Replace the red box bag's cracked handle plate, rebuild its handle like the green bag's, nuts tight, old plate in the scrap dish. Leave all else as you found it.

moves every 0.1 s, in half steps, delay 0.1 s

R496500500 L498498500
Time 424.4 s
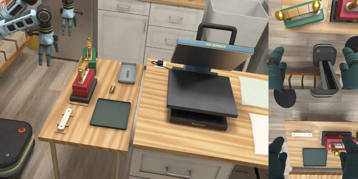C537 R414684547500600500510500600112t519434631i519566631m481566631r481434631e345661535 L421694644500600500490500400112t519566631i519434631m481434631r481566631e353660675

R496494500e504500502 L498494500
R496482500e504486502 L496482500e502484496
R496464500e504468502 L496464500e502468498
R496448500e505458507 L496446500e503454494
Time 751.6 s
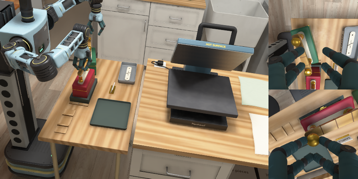C537 R450714571500600500554500584018t519483630i519517631m481506626r481495627e420670501 L458704662500600500599500487035t518526631i519475631m481475631r481525631e418673723

R496516500
R498514500
hold
hold
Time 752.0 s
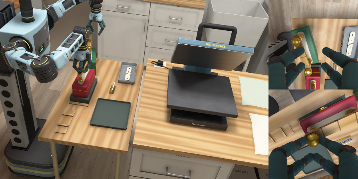C537 R450717571500600500554500584018t519483630i519517631m481506626r481495627e420671501 L459704662500600500599500487035t518526631i519475631m481475631r481525631e418673723

R496500500
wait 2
R492500495500534500500
R489500491500572500500t500513495i500478489m500490495r500510495
R483500488500608500500e485486489
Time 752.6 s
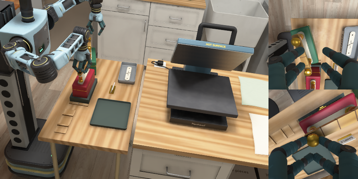C537 R450717570500600500563500578018t519483630i519517630m481506626r481495627e420671501 L459704662500600500599500487035t518526631i519475631m481475631r481525631e418673723

R479500490500626500500e485482491
R477500492500634500500e485482491
R476500496500636500500e488484495
R476500502500638500500e490484495
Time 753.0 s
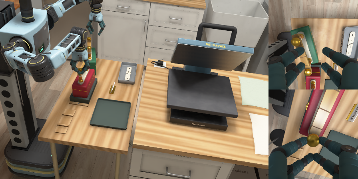C537 R447717569500600500599500515018t519483630i519517630m481506627r481495627e418669499 L458704662500600500599500487035t518526631i519475631m481475631r481525631e418673723

R475500506500638500500e494484499
R477500510502638500500e496482504
R481500512502638500500e497480506
R484500517500638502500e503478512
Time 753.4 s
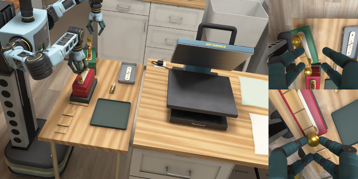C537 R443717570501600500578500437018t519483630i519517630m481506627r481495627e416666498 L459704662500600500599500487035t518526631i519475631m481475631r481525631e418673723

R486500519500638502500e505476514
R490500521500638500500e506476519
R496500522500638500500e506476517
R500500520500638500500e506474521
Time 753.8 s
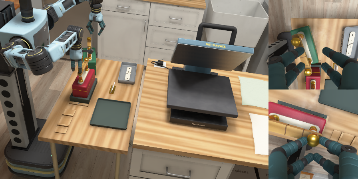C537 R442717572500600500516500401018t519483630i519517630m481506627r481495627e416662500 L459704662500600500599500487035t518526631i519475631m481475631r481525631e418673723

R504500520502638500500
R508500517500640500500
R513500515500640500500
R515500511500638500500e502472520
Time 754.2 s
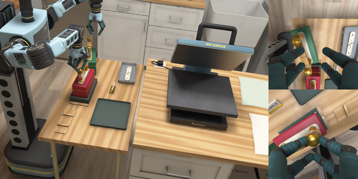C537 R443717576500600500438500422018t519483630i519517630m481506627r481495627e417657504 L458704662500600500599500487035t518526631i519475631m481475631r481525631e418673723

R517498508500638500500
R518498504500638500500
R518498500500638500500
R517498494500638498500
